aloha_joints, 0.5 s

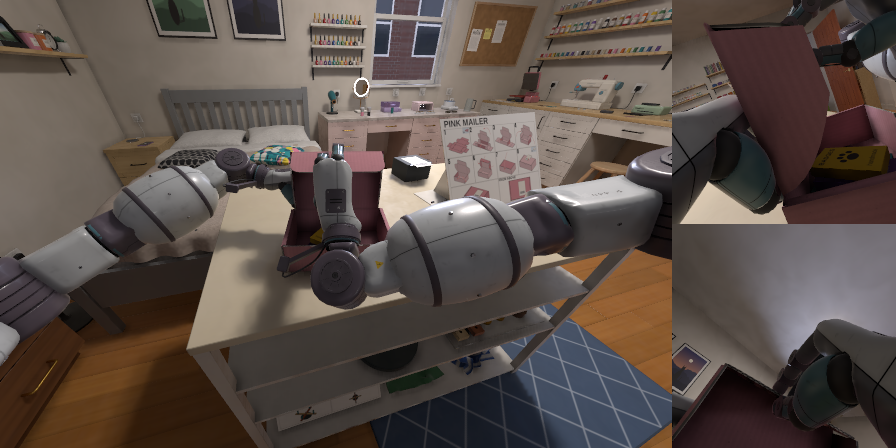R joints 135 28 -112 126 -36 -103 104, 755 53 1004, 99 8 -10, 10 0 100, 3, tips 22 49 153, 30 72 156, 6 73 156. L joints 105 45 -59 84 134 -59 -51, 819 87 863, -10 -60 -79, -24 79 -57, 6, tips 21 -45 152, 29 -71 154, 6 -70 154. Torso joints 218. Base. Head 4 34. Camera 285 6 1180, 83 6 -56, 7 -100 0
[1.841, 0.779, -1.035, 1.474, 2.337, -1.032, -0.898, 0.05, 0.021, -0.045, 0.152, 0.029, -0.071, 0.154, 0.006, -0.070, 0.154, 2.355, 0.483, -1.947, 2.197, -0.635, -1.796, 1.818, 0.03, 0.022, 0.049, 0.153, 0.030, 0.072, 0.156, 0.006, 0.073, 0.156, 0.218, 0.000, 0.000, 0.000, 0.072, 0.594]

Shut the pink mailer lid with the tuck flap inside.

[1.843, 0.783, -1.038, 1.483, 2.329, -1.023, -0.892, 0.08, 0.021, -0.043, 0.153, 0.029, -0.073, 0.154, 0.006, -0.074, 0.154, 2.393, 0.505, -1.878, 2.270, -0.464, -1.776, 1.767, 0.09, 0.022, 0.044, 0.153, 0.030, 0.078, 0.155, 0.006, 0.080, 0.155, 0.217, 0.000, 0.000, 0.000, 0.070, 0.594]
